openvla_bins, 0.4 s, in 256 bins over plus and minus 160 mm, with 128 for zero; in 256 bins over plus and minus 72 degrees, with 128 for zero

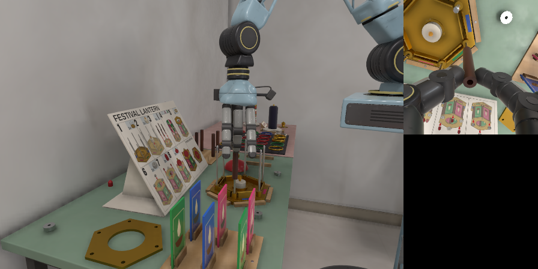R 96 27 730, -1 99 15, -6 15 -99, 9, tips 0 -19 176, 30 108 170, 0 14 178, -30 95 176. Camera 357, 0 -98 -21

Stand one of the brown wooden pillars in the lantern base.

128 154 133 128 128 128 0 128 128 128 128 128 128 128 128 128 128 128 128
